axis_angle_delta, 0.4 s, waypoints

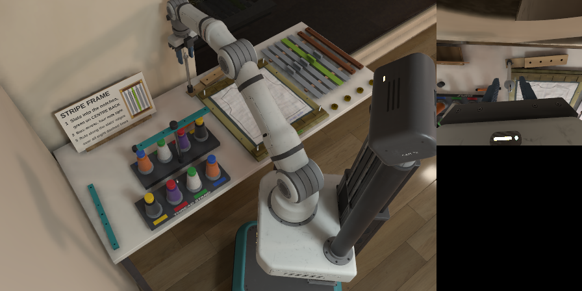R 493 -552 1001, 0 1 -100, -66 -75 0, 44. Base. Camera 213 562 1998, 9 -57 -82, -99 -10 -4

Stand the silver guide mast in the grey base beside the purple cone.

position: 0.0 0.0 -0.1; gripper: 0.4
base: 0.1 0.0 0.0
